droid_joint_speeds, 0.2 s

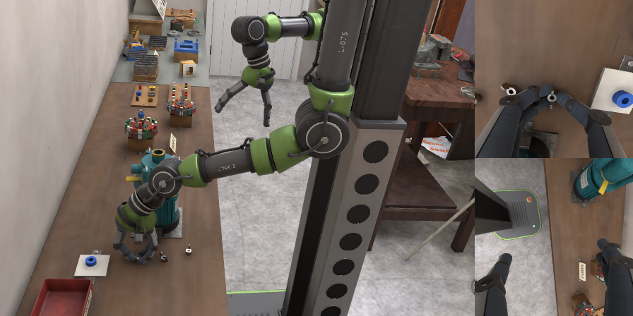R joints -23 -50 141 16 -110 25, 151 -162 1040, 28 11 -95, 96 -4 28, 126, tips 0 -75 146, 12 74 147, -12 74 147. L joints -11 -8 76 -16 -30 -157, 437 165 817, 0 0 -100, 100 2 0, 6, tips 0 12 145, 12 -11 147, -12 -11 147. Torso joints 835. Base. Camera 388 1026 1607, -17 -85 -51, -99 14 9

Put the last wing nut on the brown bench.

[-0.01, 0.00, 0.00, 0.00, 0.01, 0.00, 0.00, 0.000, 0.000, 0.000, 0.000, 0.000, 0.000, 0.000, 0.000, 0.000, -0.01, -0.03, 0.08, 0.01, -0.05, -0.01, 0.91, 0.000, 0.016, 0.001, 0.000, -0.014, 0.001, 0.000, -0.017, 0.000, 0.000, 0.000, 0.000, 0.00]
